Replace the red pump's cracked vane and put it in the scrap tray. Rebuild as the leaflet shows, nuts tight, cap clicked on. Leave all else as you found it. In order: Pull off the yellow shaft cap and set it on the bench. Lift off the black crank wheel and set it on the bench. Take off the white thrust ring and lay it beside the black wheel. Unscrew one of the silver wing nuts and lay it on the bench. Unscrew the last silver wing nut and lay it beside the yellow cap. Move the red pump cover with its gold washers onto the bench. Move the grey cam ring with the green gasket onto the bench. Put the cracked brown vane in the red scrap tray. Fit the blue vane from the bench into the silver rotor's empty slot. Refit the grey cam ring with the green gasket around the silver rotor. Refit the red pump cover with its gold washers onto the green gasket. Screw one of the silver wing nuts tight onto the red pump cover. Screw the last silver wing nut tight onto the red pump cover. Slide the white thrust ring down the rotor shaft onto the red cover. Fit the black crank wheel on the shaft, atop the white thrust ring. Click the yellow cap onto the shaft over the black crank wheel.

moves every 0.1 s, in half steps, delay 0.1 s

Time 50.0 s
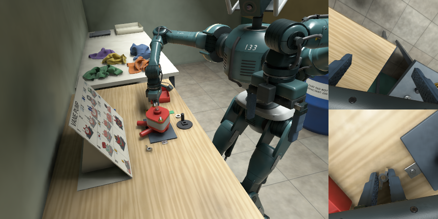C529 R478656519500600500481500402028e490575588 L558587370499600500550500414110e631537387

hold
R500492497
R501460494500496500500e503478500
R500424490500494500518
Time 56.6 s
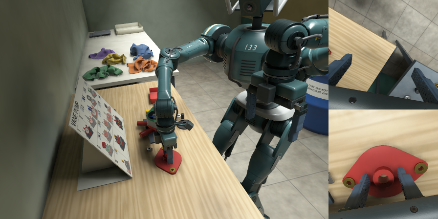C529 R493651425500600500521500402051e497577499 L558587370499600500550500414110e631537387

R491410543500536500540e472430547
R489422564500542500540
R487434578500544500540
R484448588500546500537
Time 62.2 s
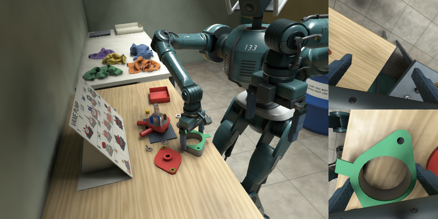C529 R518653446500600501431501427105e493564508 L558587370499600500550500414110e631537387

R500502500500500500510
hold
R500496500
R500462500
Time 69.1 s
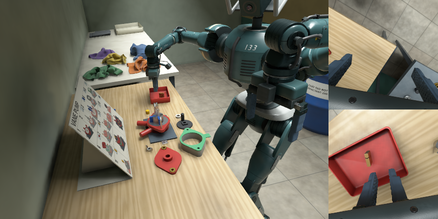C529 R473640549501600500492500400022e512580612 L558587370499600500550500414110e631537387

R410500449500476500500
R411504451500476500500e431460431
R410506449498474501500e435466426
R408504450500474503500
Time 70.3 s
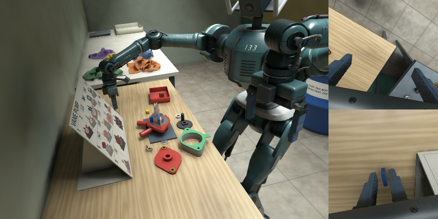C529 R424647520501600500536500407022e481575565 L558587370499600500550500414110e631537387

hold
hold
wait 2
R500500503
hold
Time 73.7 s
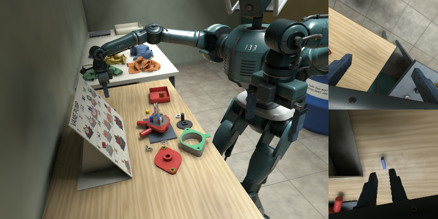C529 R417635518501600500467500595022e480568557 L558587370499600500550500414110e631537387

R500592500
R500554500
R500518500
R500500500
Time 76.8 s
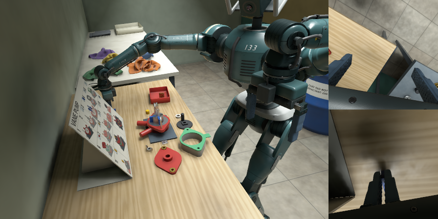C529 R419648519500600500464500593007e480572560 L558587370499600500550500414110e631537387

R581460541499440498500
R601470539499422498500
R609468523500410497500
R614466505500400497500e537486572
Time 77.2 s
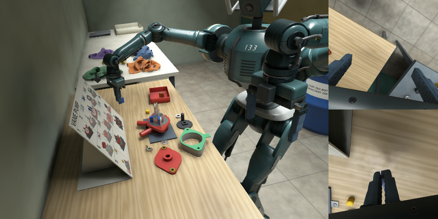C529 R435638526499600500427500568007e488566581 L558587371499600500550500414110e631537387

R612466492500394497500e531488554
R608466480500392497500e523492535
R603468469500390497500e514492520
R598470458500390497500e504490502
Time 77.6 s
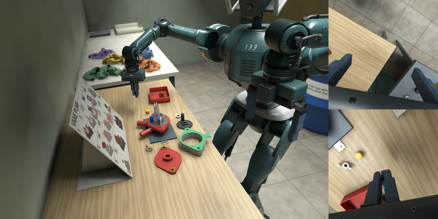C529 R458631524499600500400499499007e493564590 L558587371499600500550500414110e631537387

R596472449500388497500e495486486
R591478438500388497500e486480466
R585482427500390497500e477474447
R577490416502394499500e469474426
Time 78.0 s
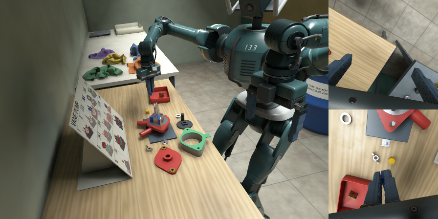C529 R478626512500600500432500427007e490560584 L558587371499600500550500414110e631537387

R569498407500400500500e468478410
R551512400499408498500e469486394
R535522394500416497500
R518534411499438498500
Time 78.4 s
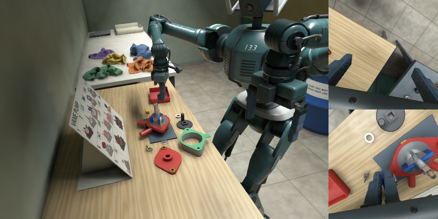C529 R491626492500600501497501400007e484557562 L558587370499600500550500414110e631537387

R506540437497460500500
R500530468498480501500
hold
R497502500500500500500
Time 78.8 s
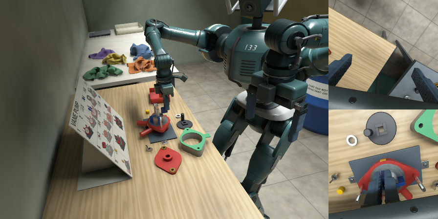C529 R493633481500600500523500403007e482560553 L558587370499600500550500414110e631537387

hold
hold
R500502500
hold
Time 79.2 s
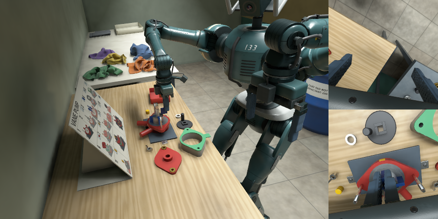C529 R493633481500600500523500403007e482560553 L558587370499600500550500414110e631537387

R500506500
R500510500
R500508500
hold
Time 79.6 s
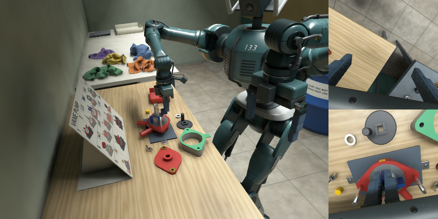C529 R493634481500600500523500403007e482560553 L558587370499600500550500414110e631537387

R500500500
hold
R500502500
R498512501
R497522500
R496528498
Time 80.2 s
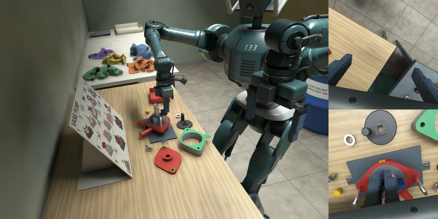C529 R492636481500600500523500403007e481562553 L558587370499600500550500414110e631537387

R496526498
R494518499
R494510499
R497506500
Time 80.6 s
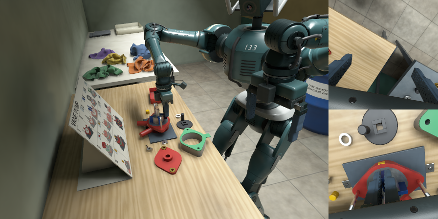C529 R491641481500600500523500403007e481564552 L558587370499600500550500414110e631537387

hold
hold
R500502500500500500515
hold
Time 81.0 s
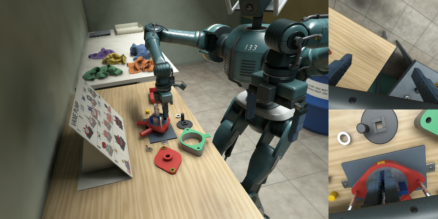C529 R491641481500600500523500403012e481564552 L558587370499600500550500414110e631537387

hold
hold
hold
hold
R500480497500502500500
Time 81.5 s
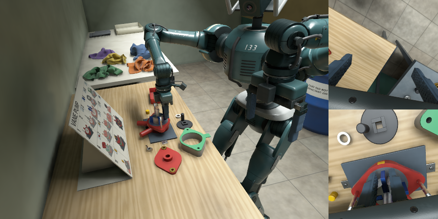C529 R491641481500600500523500403022e481564552 L558587370499600500550500414110e631537387

R504442492500504500500e507470500
R521438471500520500540e510460476
R548470439500542500540e509472433
R564510418500562500540e510488400
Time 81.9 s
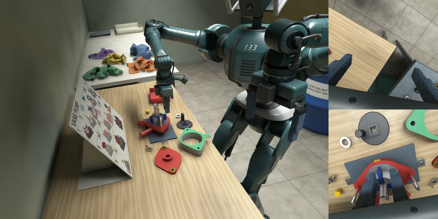C529 R496632474500600500507500400033e482558546 L558586371499600500550500414110e631537387

R568528413500574500540
R568534413498578501540
R566538414498578501540
R562544422498570501540
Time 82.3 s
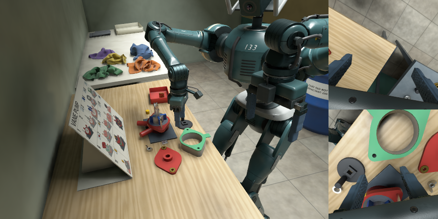C529 R510639456500600501455501411069e486559523 L558587370499600500550500414110e631537387

R555550432498558501540
R535540453498538501500e527516441
R515520477
hold
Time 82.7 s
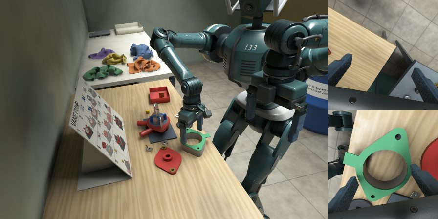C529 R518646446500600501431500428105e492562510 L558587370499600500550500414110e631538387

hold
hold
R498514501500502500500
R498526501
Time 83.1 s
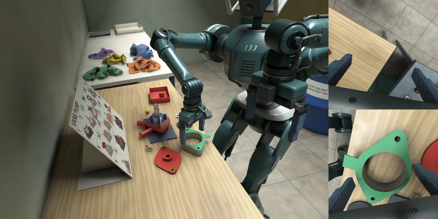C529 R518647446500600500430500428109e492563510 L558587370499600500550500414110e631538387

R500528500
R500522500
R500516500
R500508500
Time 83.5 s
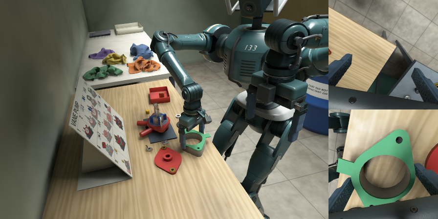C529 R518652446500600500430500429109e492566509 L558587370499600500550500414110e631538387

hold
hold
R500500500500500500486
hold
hold
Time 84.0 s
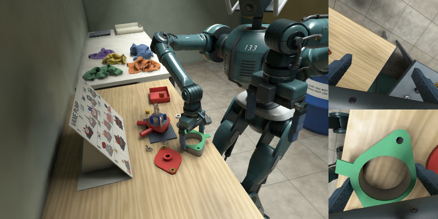C529 R518652446500600500430500429106e492566509 L558587370499600500550500414110e631538387

hold
hold
hold
R495464506
R485428513
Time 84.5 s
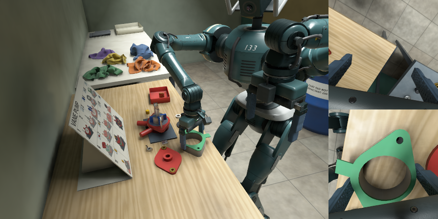C529 R518651446500600501430501428105e491565509 L558587370499600500550500414110e631538387

R473404521
R466406532
R457410540
R454416545
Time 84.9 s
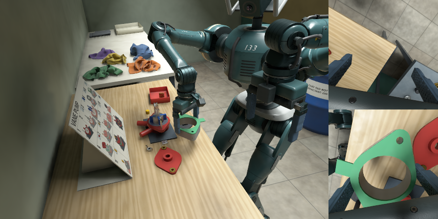C529 R511631452500600500430500428105e489555521 L558587370499600500550500414110e631538387

R449422549
R444428549e492468572
R441436555e493474573
R437444560e494484575
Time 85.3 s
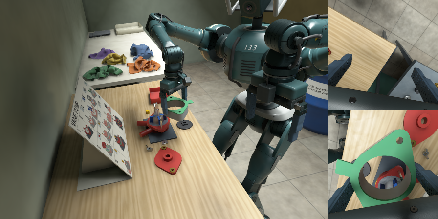C529 R498615465500600500430500428105e487549536 L558587370499600500550500414110e631537387

R432456563500498500500e494494575
R430476564e494506571
R439516556e492518557
R454554542e489530537
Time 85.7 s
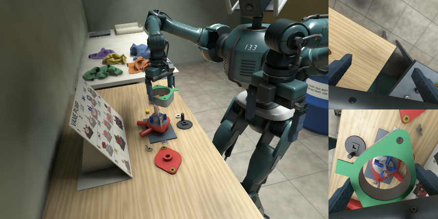C529 R485612476500600499431500428105e485550551 L558587371499600500550500414110e631537387

R476570522e488532514
R493564507e490528500
R501538502e495516496
R502512499e498506497
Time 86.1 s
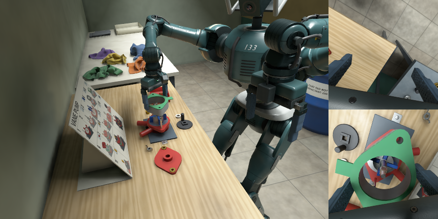C529 R482625479500600500431500428105e483556553 L558587370499600500550500414110e631538387

Re500498500
hold
hold
R500498500
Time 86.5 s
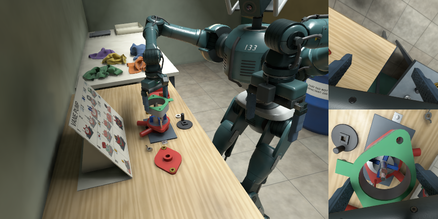C529 R482625479500600500431500428105e483556553 L558587370499600500550500414110e631537387

R500500500500502500500
R500506500
R500508500
R503506500
hold
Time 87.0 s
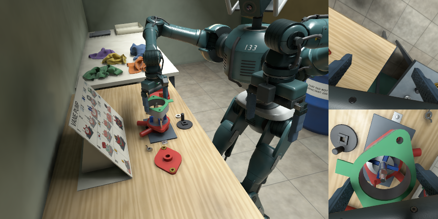C529 R482627479500600500430500428105e483556552 L558587370499600500550500414110e631537387

hold
hold
R500500500
R500504500
R500508500
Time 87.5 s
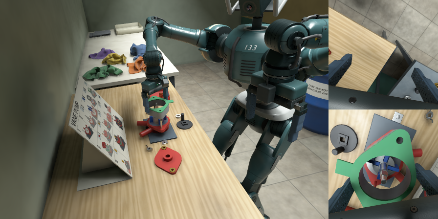C529 R482627479500600500430500428105e483557552 L558587370499600500550500414110e631537387

R500510500
R500510500
R500510500
R500510500
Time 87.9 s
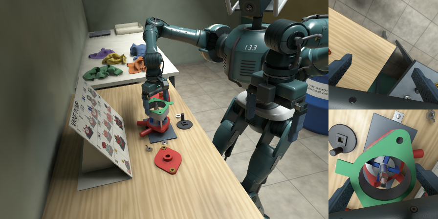C529 R482630479500600500430500428105e482558552 L558587370499600500550500414110e631537387

R501510502
R500508500
R500508500
R500508500
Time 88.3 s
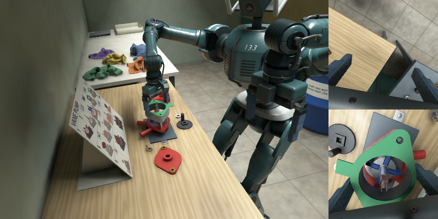C529 R482632479500600500430500428105e482559552 L558587370499600500550500414110e631537387

R500510500
R500510500
R500510500
R502508499
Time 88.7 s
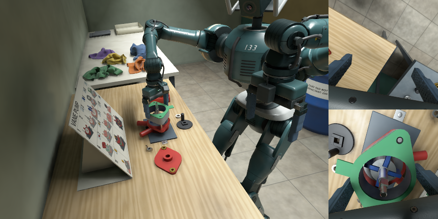C529 R482635479500600500430500428105e482560551 L558587370499600500550500414110e631537387

R502508499
R500508500
R501510502
R501510502
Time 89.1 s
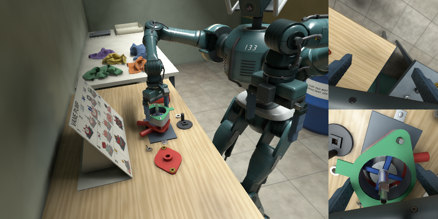C529 R482637479500600500430500428105e481561551 L558587370499600500550500414110e631537387

R500510500
R500510500
R500510500
R500508500
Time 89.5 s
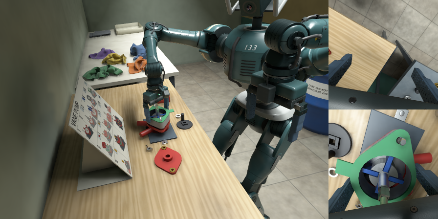C529 R482640479500600500430500428105e481563551 L558587370499600500550500414110e631537387

R500506500
hold
hold
R500502500500500500510
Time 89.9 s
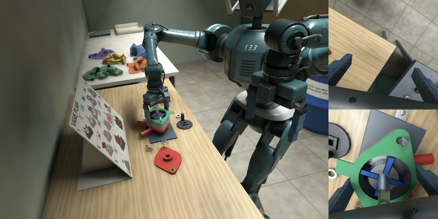C529 R482641479500600500430500428105e481563550 L558587370499600500550500414110e631537387

hold
hold
hold
R500482500500498500500
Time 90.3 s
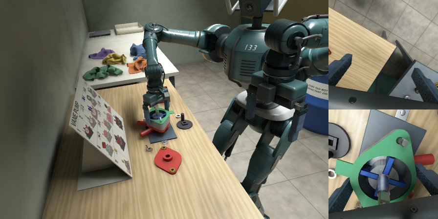C529 R482641479500600500430500428110e481563550 L558587370499600500550500414110e631537387

R502446499500494500500e507470507
R503412493500488500460e512458506
R503400483500480500460e513456498
R504404468502474499460
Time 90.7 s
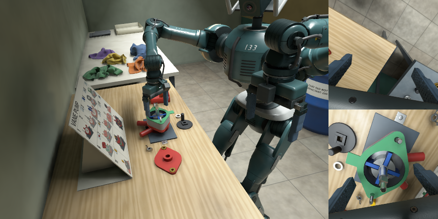C529 R483626477500600500437499423098e483556551 L558587370499600500550500414110e631538387

R509414447502468499460
R514436426502466499461
R517464410500464500500
R518494401500462500500
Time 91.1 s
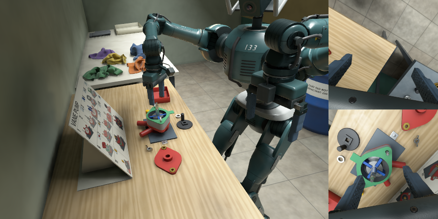C529 R485612463500600500457500410062e485552538 L558587370499600500550500414110e631537387

R519520398500460500500
R518538401500460500500e522526406
R516554408498460501500
R514564416498462501500
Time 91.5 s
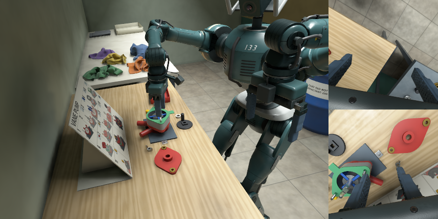C529 R489619442500600501485501401050e489557517 L558587370499600500550500414110e631537387

R513574425498464501500
R511582433498464501500
R508590443498466501500
R506592457500470500500
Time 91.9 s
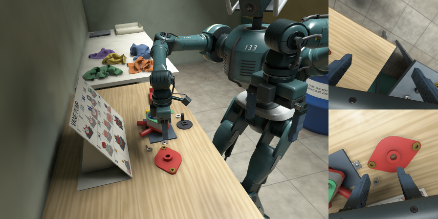C529 R492635428500600500511500401050e495570502 L558587370499600500550500414110e631537387

R503588473500476500500
R501570487498484501500
R499536496
R499508498
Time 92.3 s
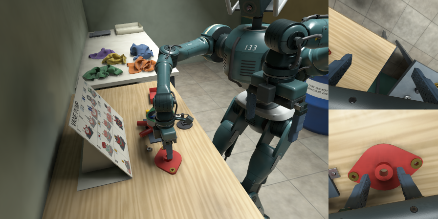C529 R493649424500600500523500403050e498579498 L558587370499600500550500414110e631537387

hold
hold
R499510498
R499520498
R500522500
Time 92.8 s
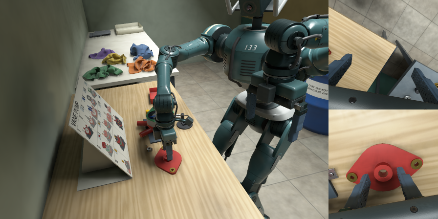C529 R492651424500600500523500403050e499580497 L558587370499600500550500414110e631537387

R500518500
R500512500
hold
hold
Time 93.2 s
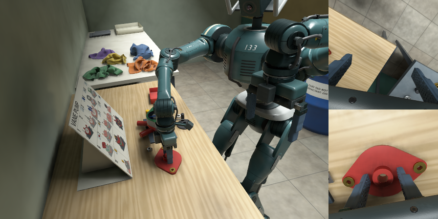C529 R492654424500600500523500403050e499581497 L558587370499600500550500414110e631537387

R500500500500500500476
hold
hold
hold
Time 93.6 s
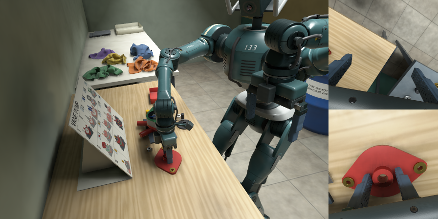C529 R492654424500600500523500403036e499581497 L558587370499600500550500414110e631537387

hold
hold
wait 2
R498466504
R498430511
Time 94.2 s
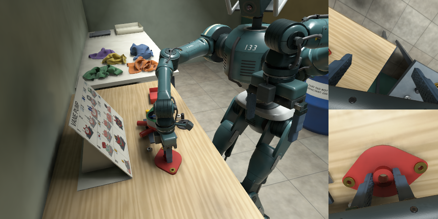C529 R493652424500600500523500403036e498580497 L558587370499600500550500414110e631537387

R495410521
R495414531
R492418540e477442543
R492426550e475444552
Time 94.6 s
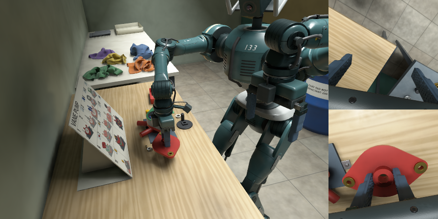C529 R491632432500600500523500403036e493569505 L558587370499600500550500414110e631537387

R490434559
R488440565
R487446571
R487452575502502499500
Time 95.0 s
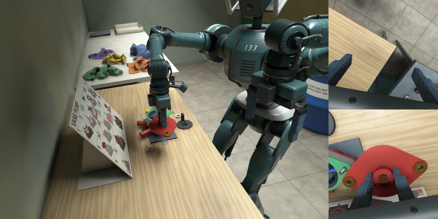C529 R489622444500600500524500403036e488560519 L558587370499600500550500414110e631538387

R488460577
R486464581
R485470582
R484476585
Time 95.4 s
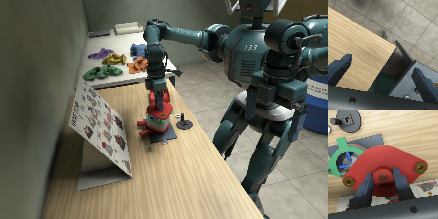C529 R486614460500600500523500403036e484555536 L558587370499600500550500414110e631538387

R484484585e494490585
R485494582e498494580
R490518561
R494538536
